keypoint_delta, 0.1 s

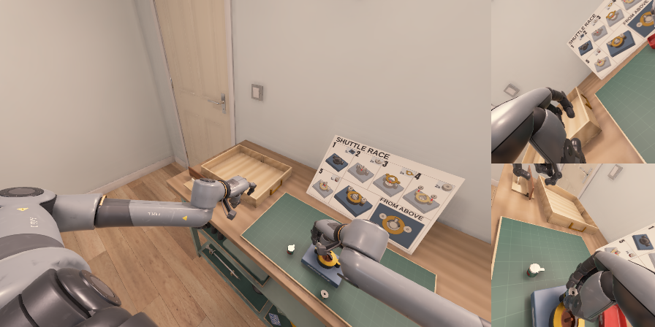R 238 565 340, 0 100 -1, -7 1 100, 10, tips 17 35 122, 25 61 124, 6 61 124, -13 40 60. L -9 513 504, 12 94 33, -64 32 -69, 20, tips 17 -21 108, 26 -72 109, 6 -44 75, -13 -40 66. Camera 1439, 0 57 82, 100 0 0

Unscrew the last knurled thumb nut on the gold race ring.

R500499498505501514494500492t502522491i499488496m500489495r500501497 L500500500496501497502498503t500500500i500500500m500500500r500500500
